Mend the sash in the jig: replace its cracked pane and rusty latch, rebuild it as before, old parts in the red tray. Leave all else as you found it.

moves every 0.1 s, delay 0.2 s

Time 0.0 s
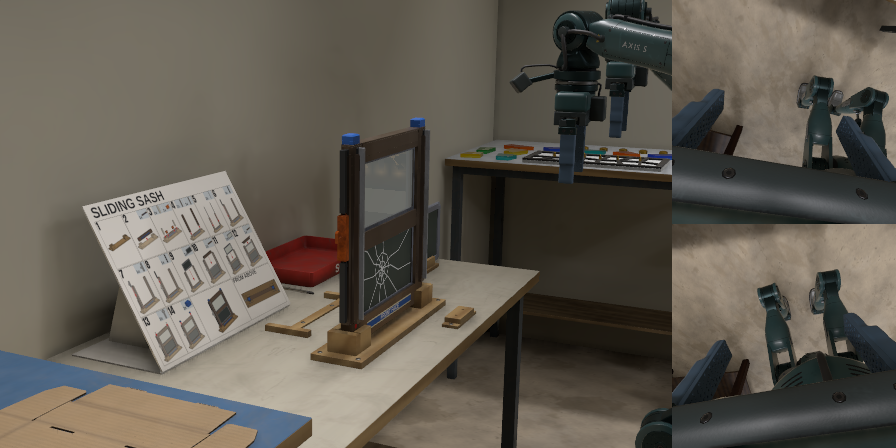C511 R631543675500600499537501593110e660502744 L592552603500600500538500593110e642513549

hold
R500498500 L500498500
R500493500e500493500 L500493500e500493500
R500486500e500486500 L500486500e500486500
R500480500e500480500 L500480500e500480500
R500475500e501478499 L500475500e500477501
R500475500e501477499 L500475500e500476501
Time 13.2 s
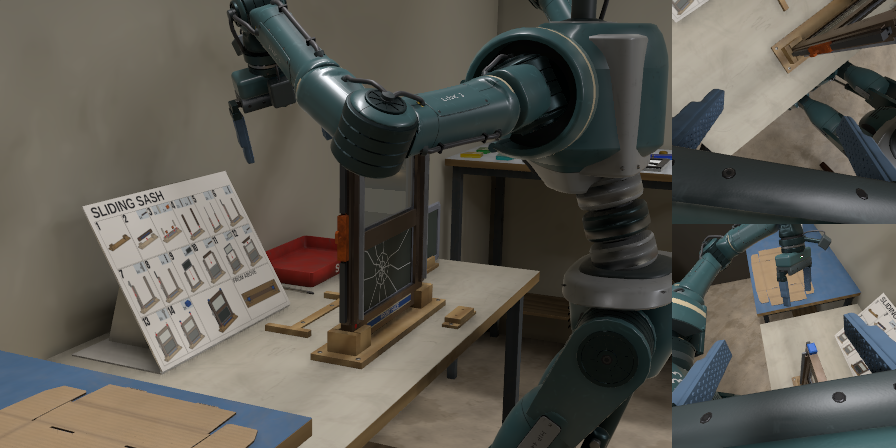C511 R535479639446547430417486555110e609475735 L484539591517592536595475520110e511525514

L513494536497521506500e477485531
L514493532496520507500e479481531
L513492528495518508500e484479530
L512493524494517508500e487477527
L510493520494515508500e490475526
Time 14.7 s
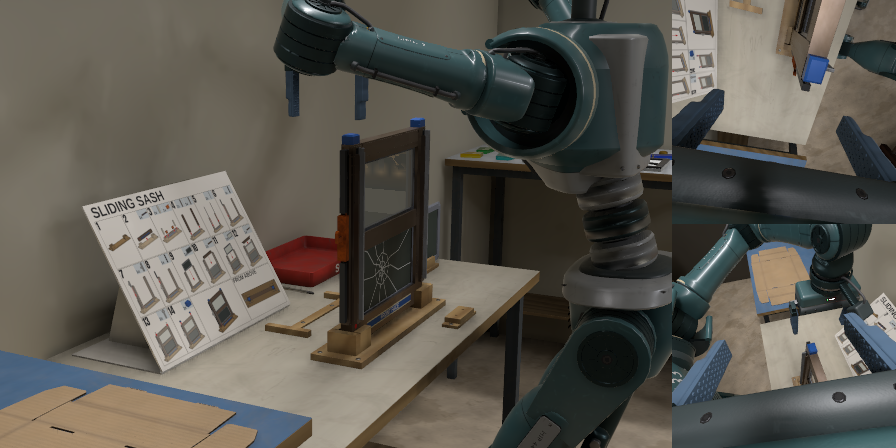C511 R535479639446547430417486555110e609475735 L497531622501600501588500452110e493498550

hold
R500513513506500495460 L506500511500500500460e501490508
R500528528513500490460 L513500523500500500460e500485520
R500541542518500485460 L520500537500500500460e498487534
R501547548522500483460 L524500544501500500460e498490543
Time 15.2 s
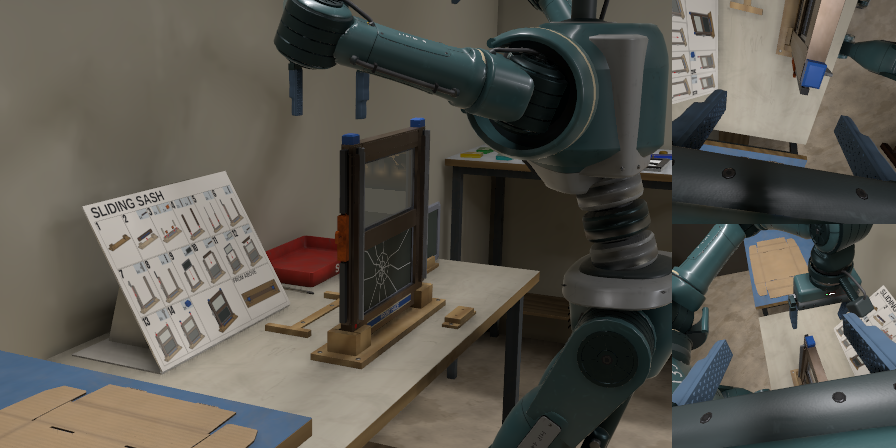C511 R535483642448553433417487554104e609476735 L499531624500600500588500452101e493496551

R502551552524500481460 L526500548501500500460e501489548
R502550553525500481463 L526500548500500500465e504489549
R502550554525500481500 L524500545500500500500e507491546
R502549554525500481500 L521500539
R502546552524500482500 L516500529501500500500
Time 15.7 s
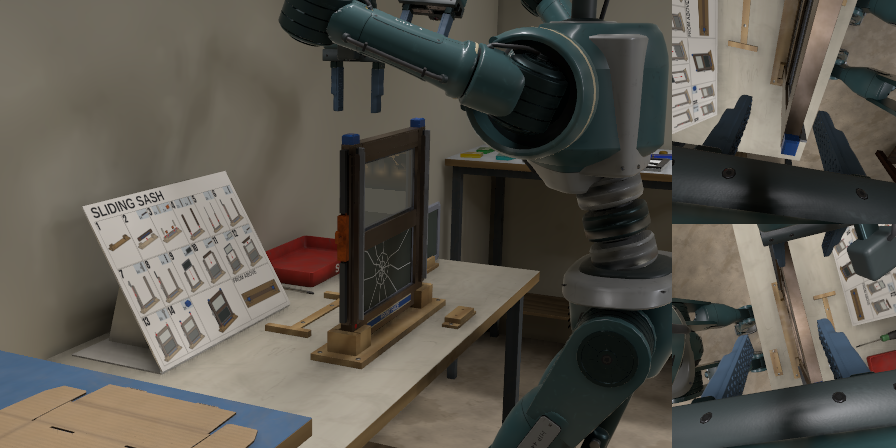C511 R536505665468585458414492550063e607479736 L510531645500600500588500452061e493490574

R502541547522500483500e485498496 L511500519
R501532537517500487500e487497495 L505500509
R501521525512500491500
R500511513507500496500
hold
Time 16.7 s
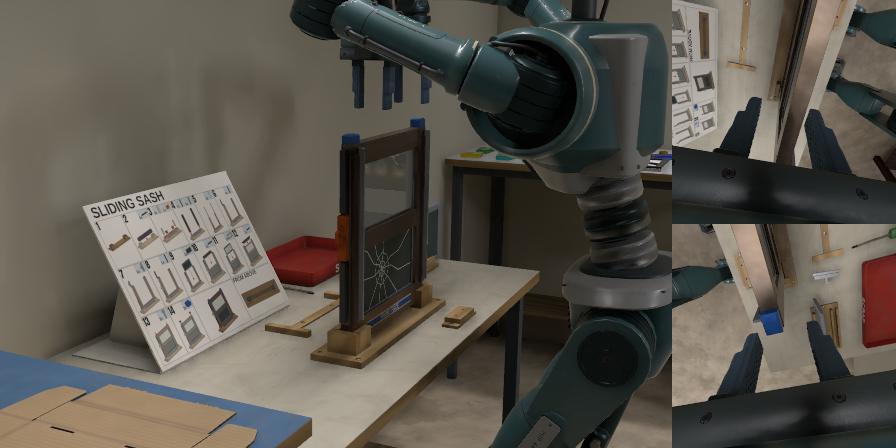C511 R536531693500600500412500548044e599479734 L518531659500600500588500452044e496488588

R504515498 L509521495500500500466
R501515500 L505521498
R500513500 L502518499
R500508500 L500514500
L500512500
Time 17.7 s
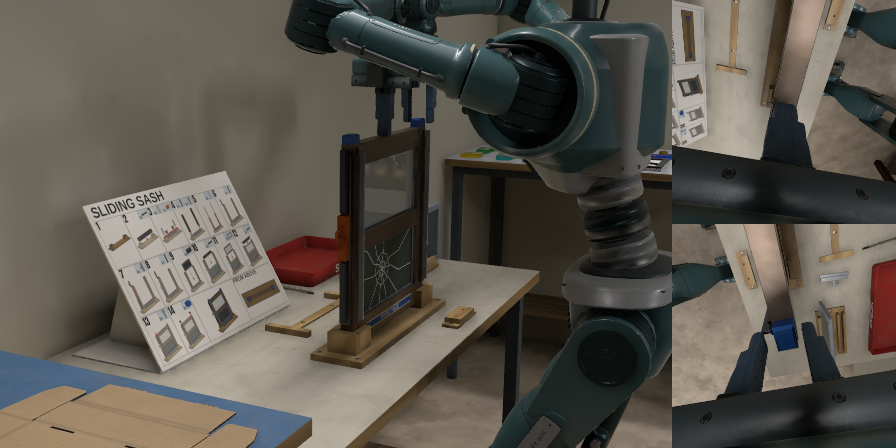C511 R540540692500600501411500545030e599482737 L523542657500600501588501452000e494493587

hold
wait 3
R500495500
R500490500 L499509500
R500485500
R500484501e503492496
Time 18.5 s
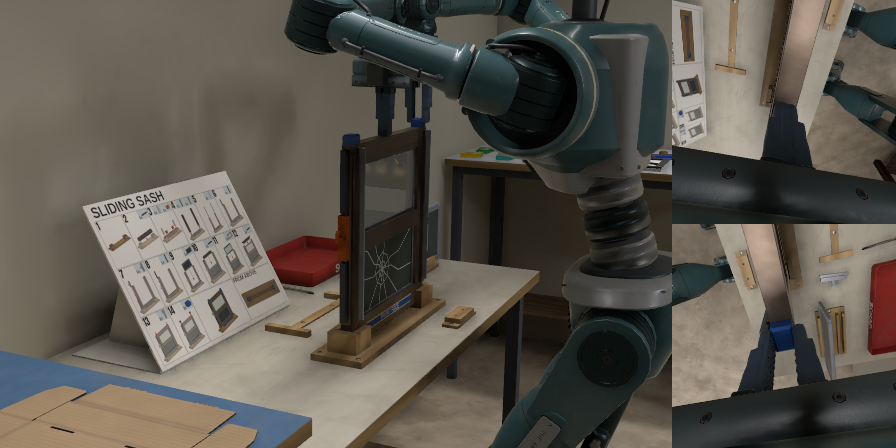C511 R539540692500600501411500545019e599482737 L523542657500600501588500452000e494493587

R499485501 Le500501501
R499483501500501500500 L499507500499500500540
R499480500 L500495500499500500540
R499480500 L499481498499500500540
R500487500 L493468488500500500532
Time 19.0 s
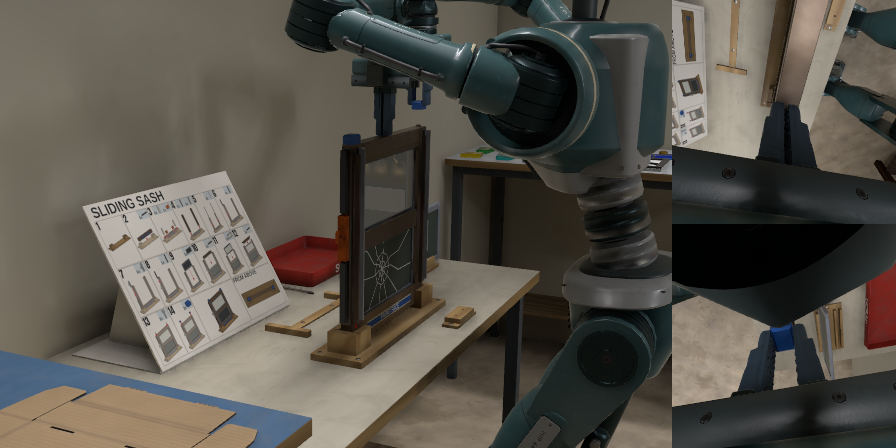C511 R540530692500600501411500546019e601479735 L523542657500600501588500452008e494492587

R500495500 L487466475
L480477461e496493458
L476488453500500499500e495501449
L475495451e496507448
L478496456
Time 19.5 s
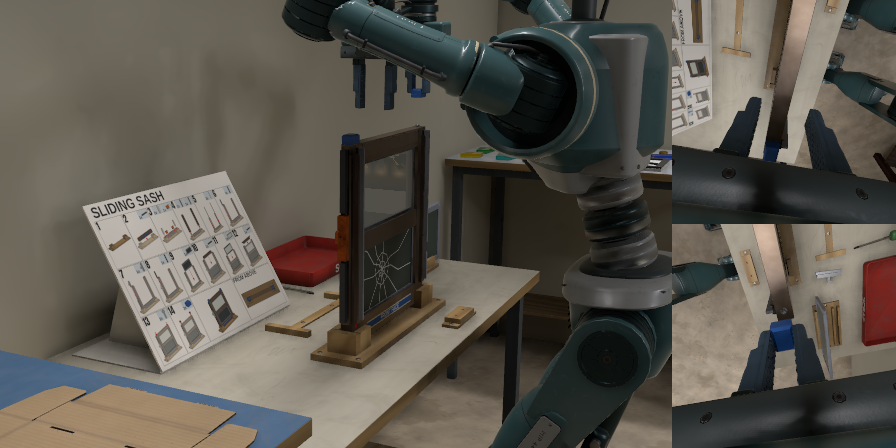C511 R539526692500600500411500546019e601477734 L516529645500600501588501452044e494488577

L483497467
L489498478
L494499489
hold
hold
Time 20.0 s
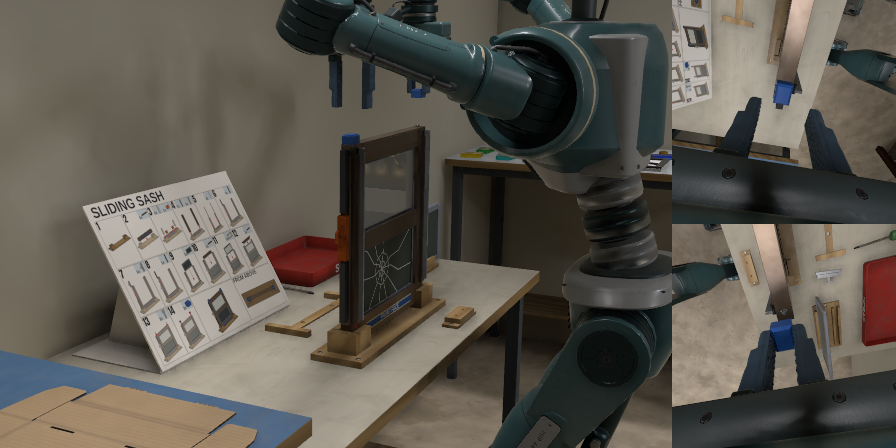C511 R539526692500600500411500546019e601477734 L508528627500600501588500452044e493492556

hold
hold
R493502487 L500512501500499500492
R486503473 L500523501
R478505460e467487478 L500528501500499500500
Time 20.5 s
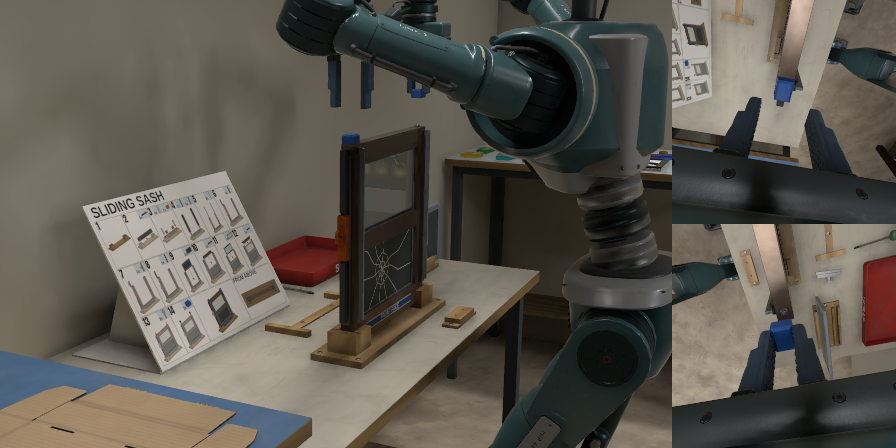C511 R539526692500600500411500546019e601477734 L507528626500600501588500452044e493492555

R474506452e461486471 L500524501500499500500
R473508449e458489467 L501519501
R475510451e461494468 L500515500
R482518466e472501478 L500508500
R491525483e483506491 L500503500
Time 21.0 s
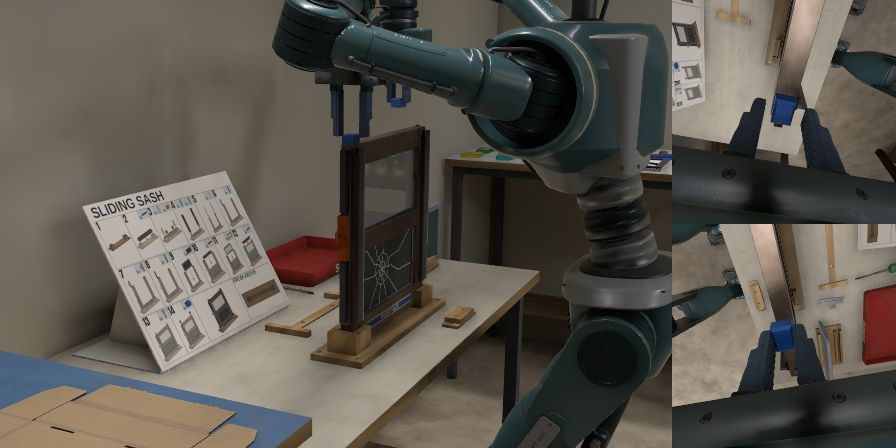C511 R527529669501600501411500546019e583472722 L507540627500600500589500453036e492497555

R498525496
R500519500
R500514500
R500511500 L500500499500500500464
R500510500 L500500500
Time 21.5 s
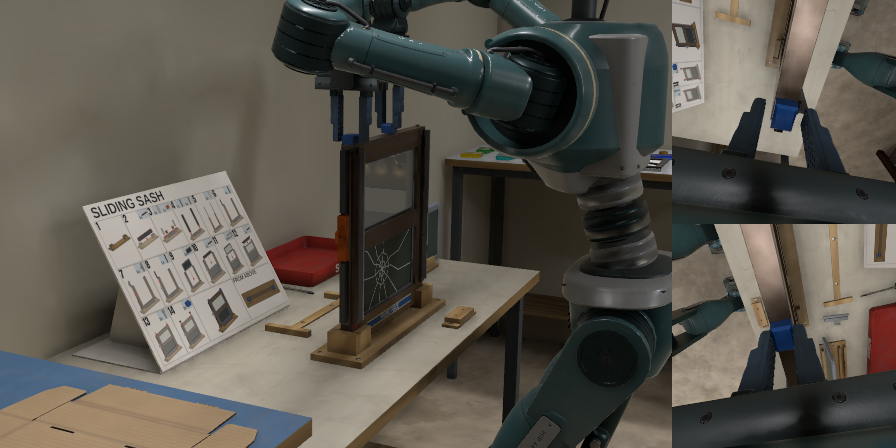C511 R524540662500600500411500546019e574474716 L507541627500600501589500454036e491498554

hold
hold
hold
hold
hold
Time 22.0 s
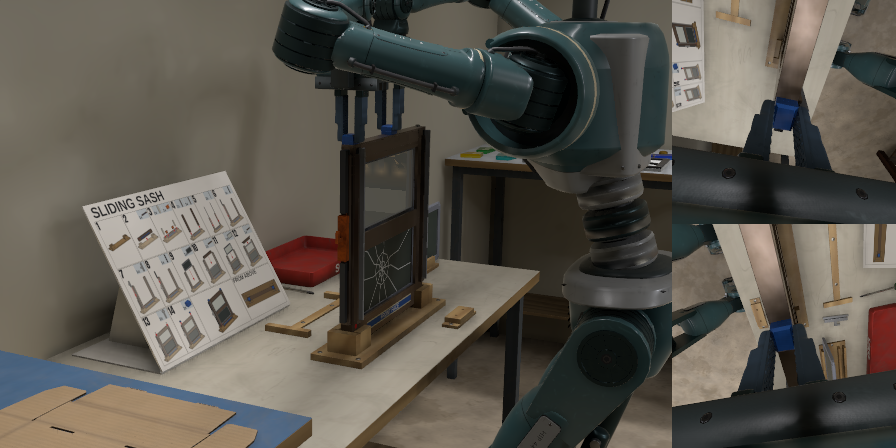C511 R524540662500600500411500546019e574474716 L507541627500600501589500454020e491498554

hold
R500509500 L500496500
R500508500 L500491500
L500486500
L499486500
L499485501
R500505500 L499483500e504488501
R500493500 L499480500
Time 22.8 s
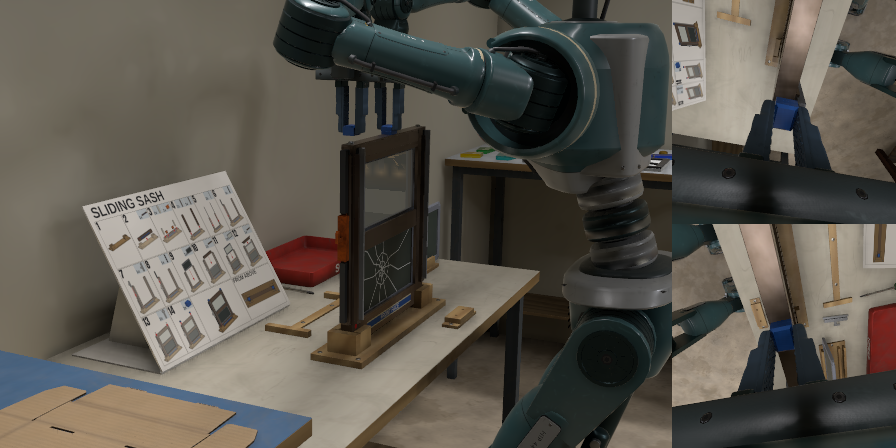C511 R524540662500600500411500546019e574475716 L507537627500600501589500454019e492497555

R500478500e506491497 L499479500
R500469500e508487496 L500486500
R501472500e507489496 L501495500
R500484500
hold
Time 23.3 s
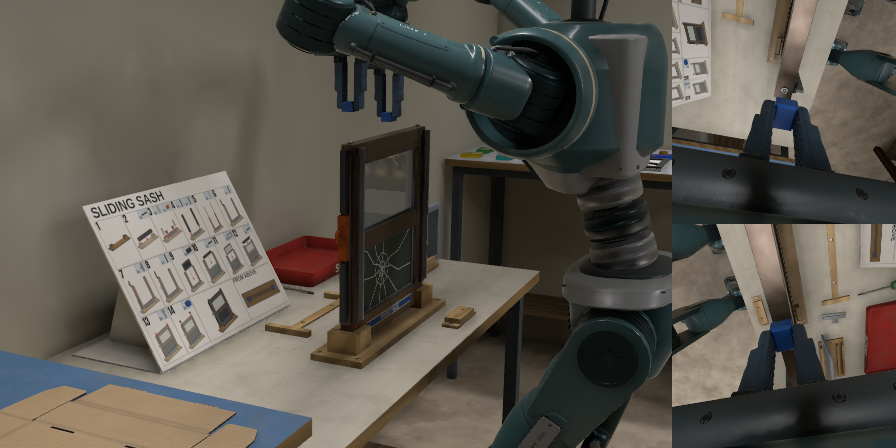C511 R524533662500600500411500546019e576472715 L507528627500600500589500453019e493491555

hold
hold
R509501514 L501501483
R520501529 L501502464
R530500542e538507534 L502504447
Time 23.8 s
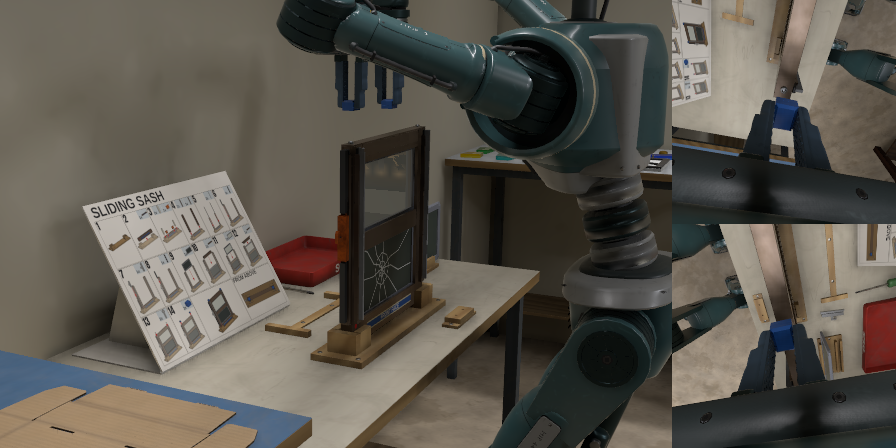C511 R524528662500600500411500546019e576470715 L507527627500600500588500453019e493491556

R535499548e547510536 L503509440
R537500552e552515535 L503524443
R538501553e553520531 L502541453499500499500
R537504553e553524528 L500555471
R536511551e551529524 L500563486
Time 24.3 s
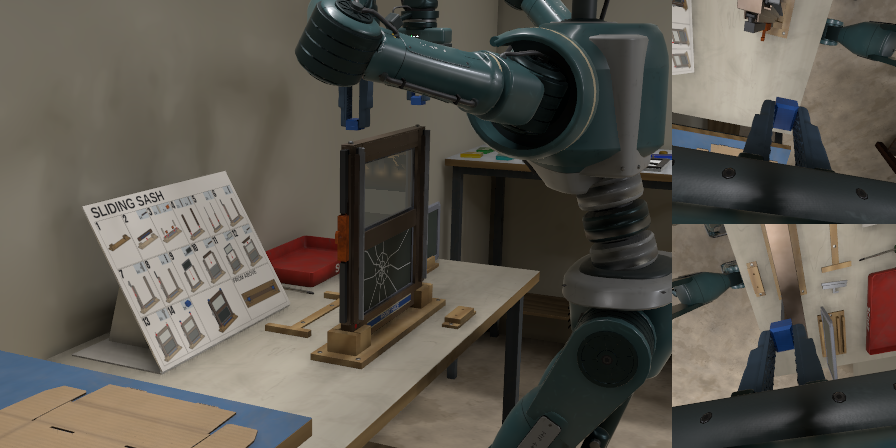C511 R541529686499600500411500546019e596475731 L508535599499600501589501454019e500500530

R530528544500500499500e543532519 L500567495
R522544533e533534515 L500568497
R513556519e518530511 L499567498
R505562509e506525508 L499567497
R502564504e499521506 L499567497
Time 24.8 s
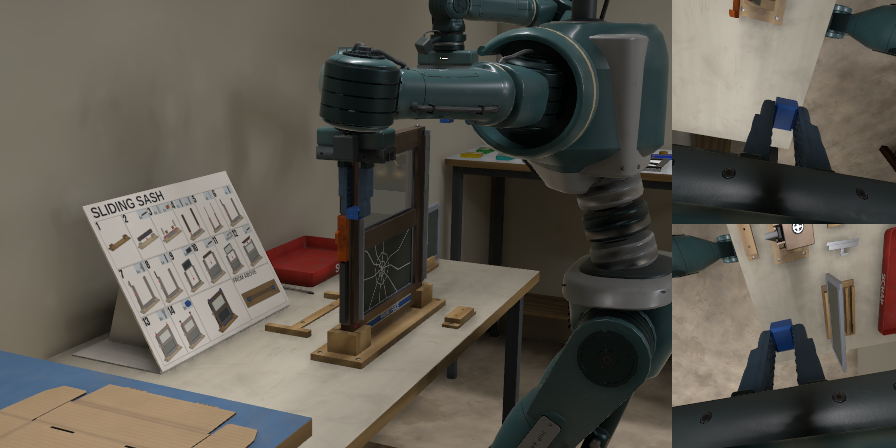C511 R556543708500600500411500546019e620491743 L508569593501600500589499454019e506514519

R501565502e494520505 L499567497
R501565502500499501500 L499567498
R501564502 L499566498500501501500
R501564502e488527504 L499565498
R501564502e486529503 L499561497
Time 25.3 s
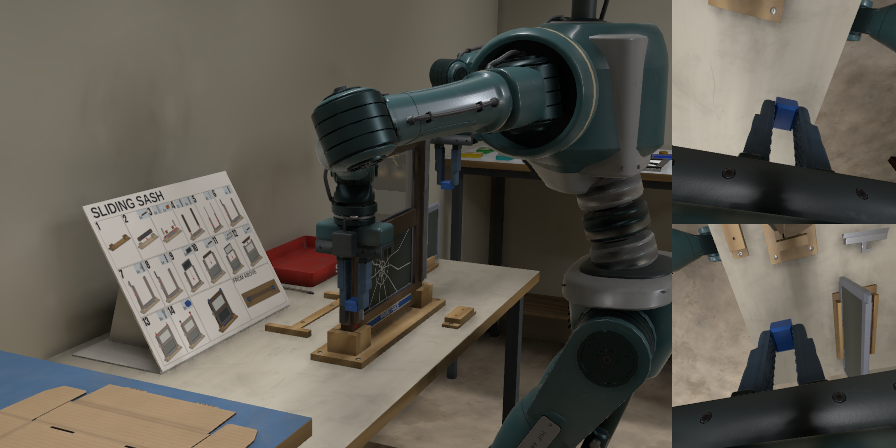C511 R557577710500600500411500545019e620503747 L508604592501600500589499454019e505525520

R501564502e486533502 L499549498
R500564502 L500536499
R501562502 L500524499
R500558502e487533497 L500515499
R501546501 L500507500
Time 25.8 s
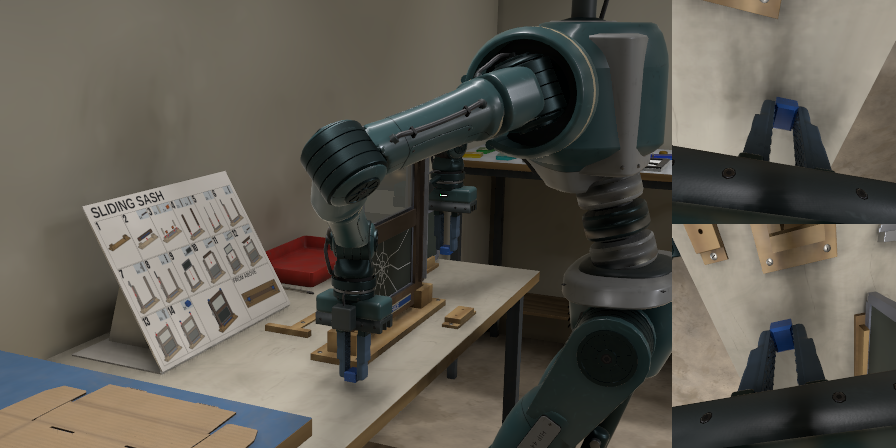C511 R557611711500600501411500545019e612518748 L508630592500600500589500454019e502536527

R501533501 Le498500503
R499521501
R499515500499500500500
R499508500
R500502500500500500500
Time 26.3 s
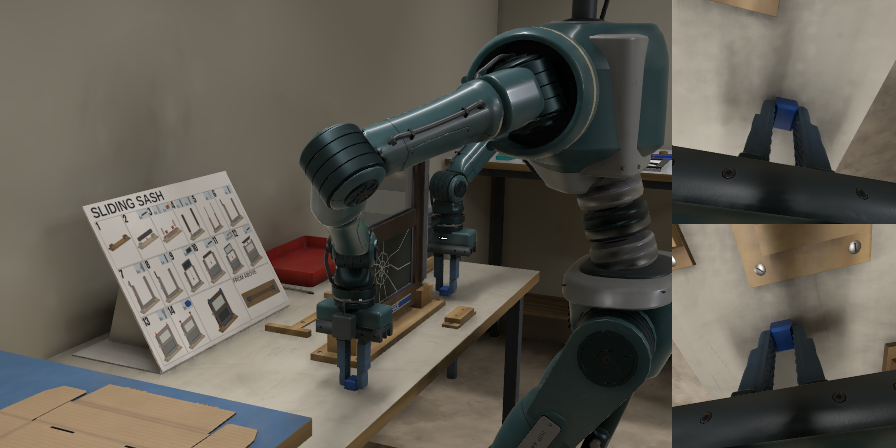C511 R557631712500600501411500546019e606530746 L507632591500600500589500454019e502537528

hold
hold
R500500500500500500517 L500502500500500500517
L500500500
R500499501 L500499501
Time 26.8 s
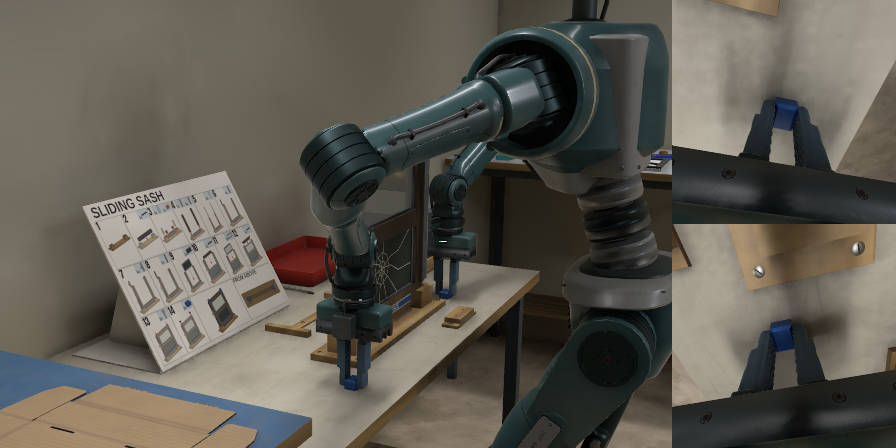C511 R557632712500600501411500545019e606531746 L507632591500600500589500454019e502537528

R500496500 L500495501
R500483500 L500483501
R500467501500500500514 L499469500
R499450504 L499453500
R500441506 L500442500
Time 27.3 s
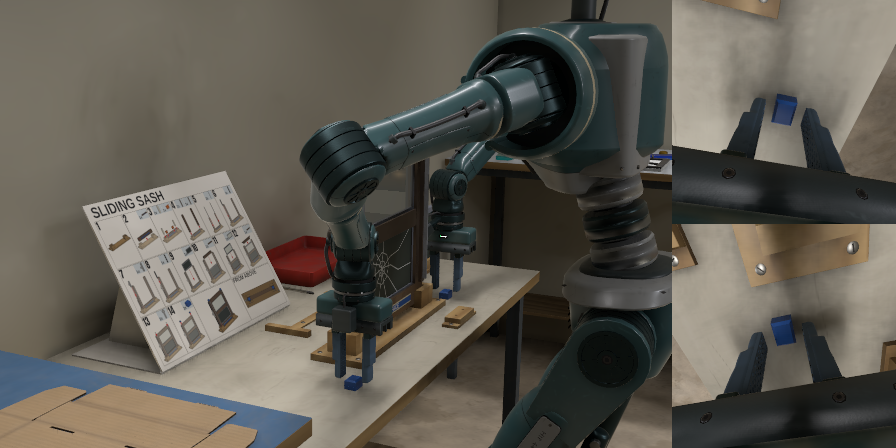C511 R557627712500600500411500545040e607530746 L507628592500600500589500454036e502536527

R500438512 L500438501
R499439518 L499438500
R498439522500502499500 L498437500500499499500
R495440523500504500500e519481498 L498437500e506478491
R485445525501513504500e510483498 L498437500
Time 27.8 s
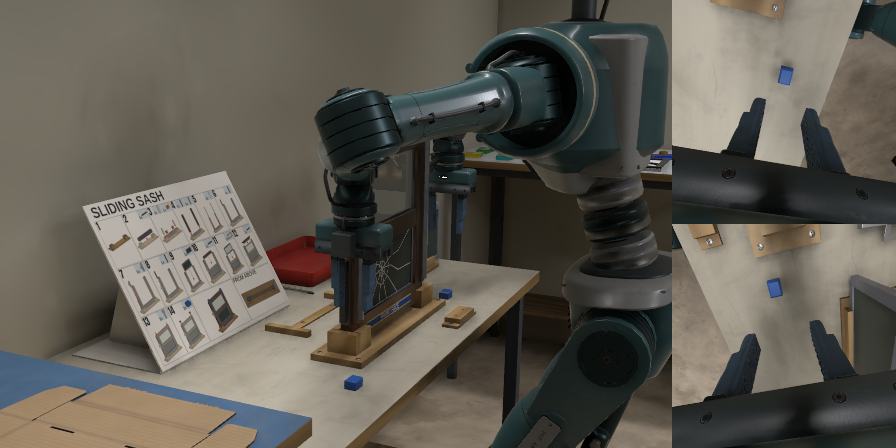C511 R557596718499600500411499546050e620518748 L507597591500600500588500453036e506525519

R472452527503524509500e502486499 L498437499
R460468525503535513500e490492500 L497437499
R451483522501542517500e481494500 L497437499
R446495518499545520500 L497437501500497500500
R445500516497545522500 L500438503500493500500
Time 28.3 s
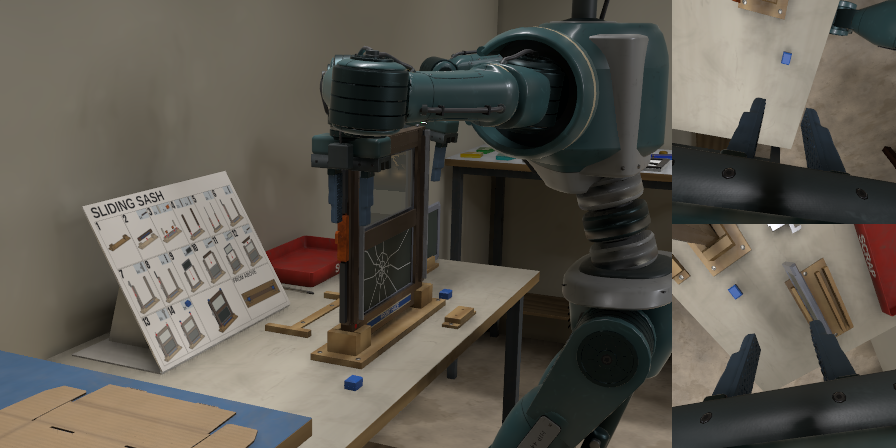C511 R544572730486599506437487577050e624511748 L506564591500600501589500454036e509515516

R444504514493544523500 L506440509500481499500
R442505512491542523500 L512445516499468499500e486470524
R439508505491537521500 L518457522499456500500e487466528
R437512495492529518500 L522470526500449500500
R438516484494518513500 L524480527500446500500
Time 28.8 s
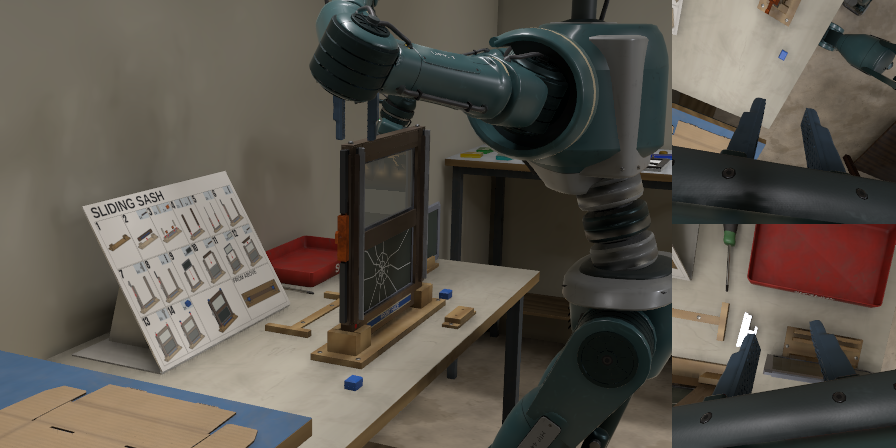C511 R515573738459589517516488598050e611512747 L509534595500600500599500485036e505504522

R442518476497508507500e444509482 L524483527500447500500
R447519472499503503500 L523485526500449500500
R452518472 L521486523500453500500e504469523
R463514477 L516489518501464500500
R475510484 L511492513501475500500
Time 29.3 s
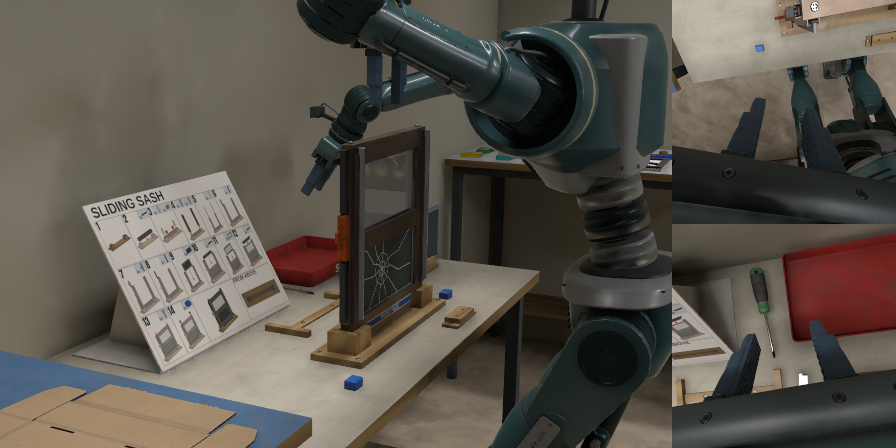C511 R485581728451584521540500591050e584516740 L521524609500600499571501571036e501488537

R488505492 L506497507501487500500
R496503497 L502499502
hold
R500500499 L500500499500500499500
hold
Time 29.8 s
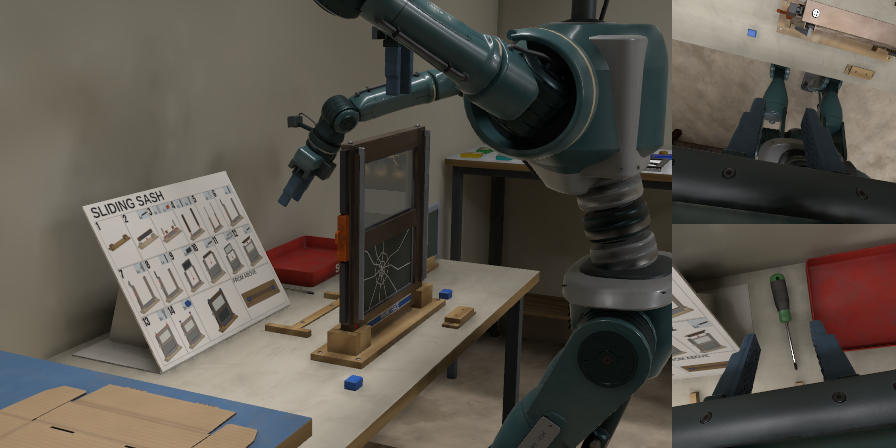C511 R476584723450584521540500592050e572520733 L525521613500600500546500589036e503480543

R500501500
R500504500e500502500 L500504500e500503500
R500511500e500509500 L500511500e500510500
R500518500e500517500 L499519500e500517501
R500525500e500523500 L499525500e499522500
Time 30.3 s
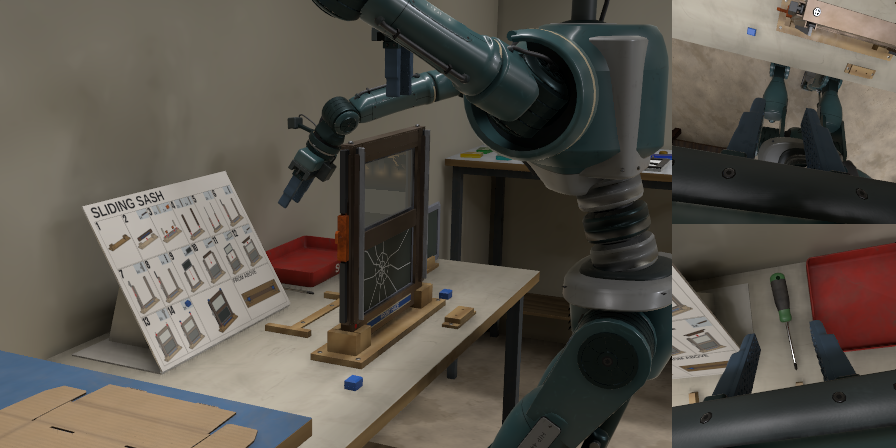C511 R476585723450584521540500592050e572521733 L526522613500600500546500589036e503481543

R500525500e500523500 L500524501e499522500
R500523500e500522500 L500523500e500521501
R500521500e500520500 L500521500e500520500
R500519500e500519500 L500519500e500519500
R500518500e500518500 L500518500e500519501
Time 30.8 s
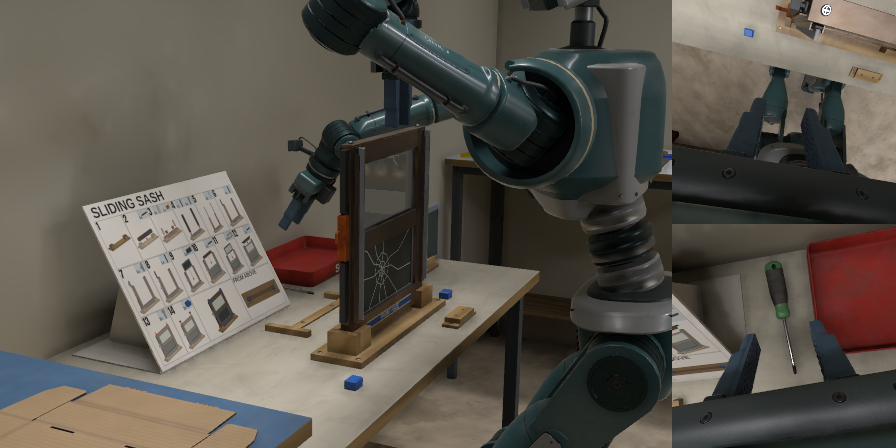C511 R476598723450584521540500592050e572531733 L525535613500600500546500589036e502491543

R500518500e500519500 L500518500e500519501
R500519500e500519500 L500519500e500519500
R500519500e500519500 L500518500e501518500
R500517500e500518500 L500517500e501518500
R500512500e501515501 L500512500e502517501
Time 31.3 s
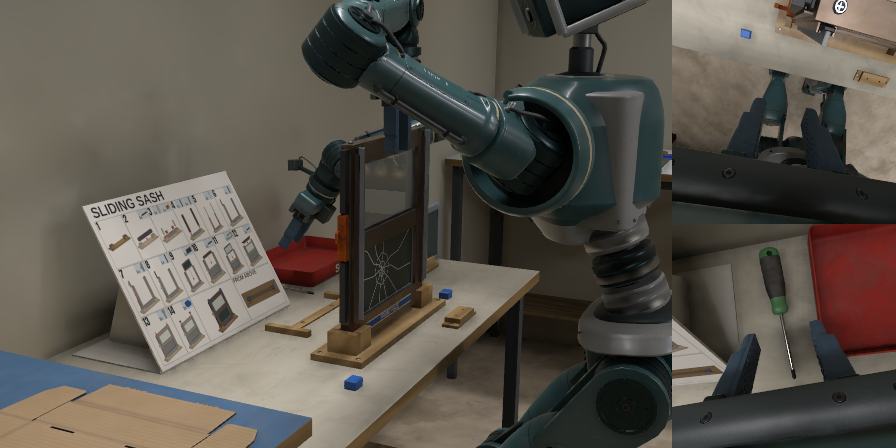C511 R476608723450584521540500592050e572541733 L525545613501600500546500589036e502501543

hold
hold
hold
L500502500
hold
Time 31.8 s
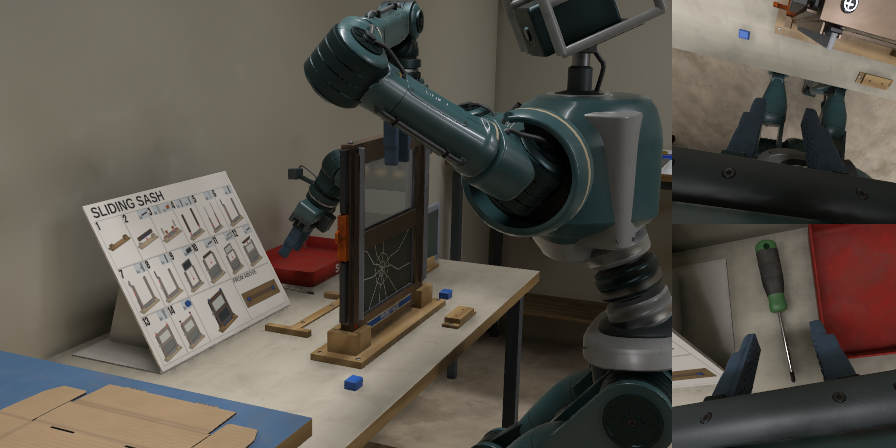C511 R476611723450584521540500592050e572547733 L525548613500600500546500589036e503507543

R498503500500500500494
R491513501500499500500
R484523503
R479530504
R478531505
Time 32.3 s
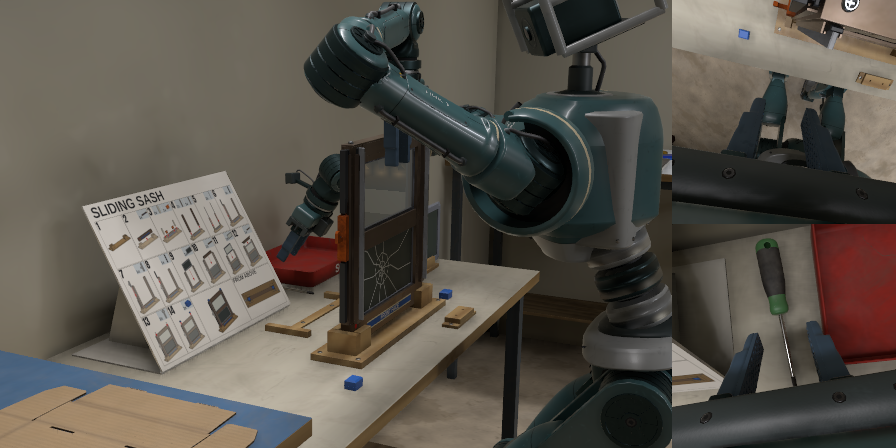C511 R473615723450584521539500592044e571548732 L525549613500600500546500589036e503507543

R481528504500499500500
R485523504
R488518504
R491514503
hold
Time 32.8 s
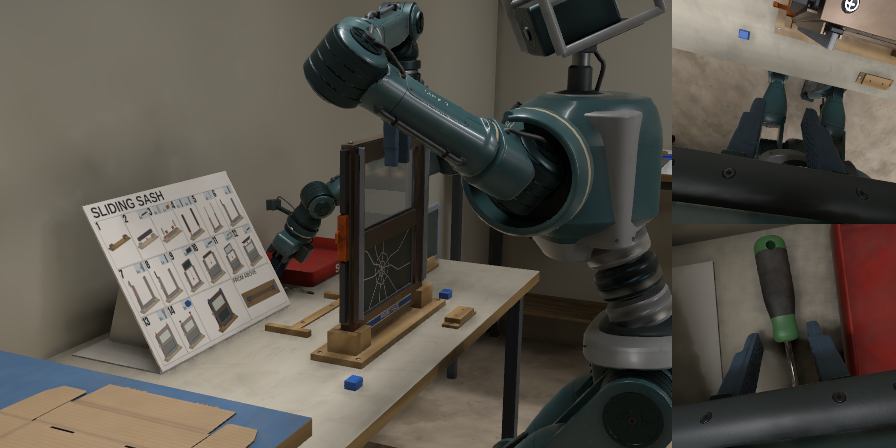C511 R464629725450584520538500592044e562559722 L525549613500600500546500589036e503507543

R499502500
hold
R500501501501500500460
R500501501501500500460
R500501500500500500460 L500500500
R500501501500500500466
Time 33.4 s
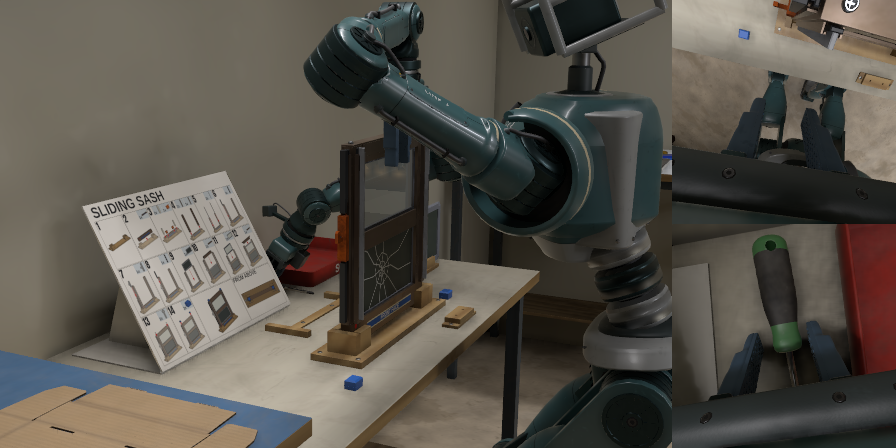C511 R462632726450584521538500592043e560562719 L525549613500600500546500589036e503507543

hold
hold
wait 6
R500500501
R500496501e499493500 L500496500e500496500
R500490501e499486500 L500489500e500489500
